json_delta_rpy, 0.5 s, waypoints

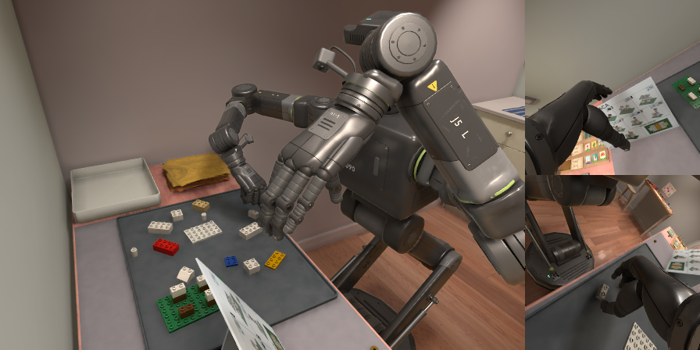R 305 -221 53, 1 0 -100, -37 93 0, 33, tips 15 14 124, 15 80 125, 6 44 74, -10 40 66, -21 40 59. L 525 257 397, 0 0 -100, -100 0 0, 96, tips 15 12 123, 21 -106 124, 4 -106 125, -13 -107 122, -28 -104 102. Base. Camera 782 545 656, -48 -73 -48, -84 54 2

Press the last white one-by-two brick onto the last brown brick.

{"right": {"position": {"x": -0.3, "y": -0.6, "z": -1.4}, "rotation": {"roll": -0.1, "pitch": 0.1, "yaw": 0.0}, "thumb": {"thumb_x": 0.1, "thumb_y": -0.3, "thumb_z": 0.0}, "index": {"index_x": 0.0, "index_y": 0.2, "index_z": 0.0}, "middle": {"middle_x": 0.0, "middle_y": 0.1, "middle_z": -0.3}, "ring": {"ring_x": -0.1, "ring_y": 0.0, "ring_z": 0.1}, "little": {"little_x": 0.2, "little_y": 0.0, "little_z": 0.1}}, "left": {"position": {"x": 0.0, "y": 0.1, "z": 0.0}}, "base": {"forward": -0.1, "left": -0.1, "turn_left": 0.0}}
